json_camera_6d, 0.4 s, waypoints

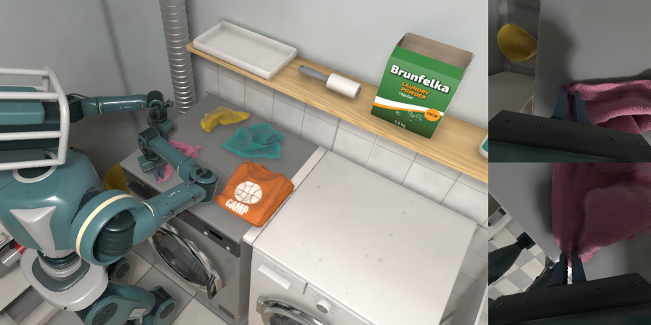R -326 54 1462, 0 66 75, 85 -39 35, 8. L -335 -94 1594, 0 67 75, 79 45 -41, 10. Base. Camera 1998, 1 -66 -75
{"right": {"position": [-0.326, 0.054, 1.462], "rotation": [-0.519, -0.641, 0.565, 0.855, -0.387, 0.347], "gripper": 0.008}, "left": {"position": [-0.335, -0.094, 1.594], "rotation": [0.609, -0.592, 0.528, 0.793, 0.453, -0.407], "gripper": 0.010}, "base": [0.000, 0.000, 0.000]}

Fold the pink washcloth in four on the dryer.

{"right": {"position": [-0.325, 0.056, 1.465], "rotation": [-0.520, -0.638, 0.568, 0.854, -0.384, 0.350], "gripper": 0.006}, "left": {"position": [-0.336, -0.092, 1.597], "rotation": [0.602, -0.594, 0.534, 0.799, 0.448, -0.402], "gripper": 0.007}, "base": [0.000, 0.000, 0.000]}
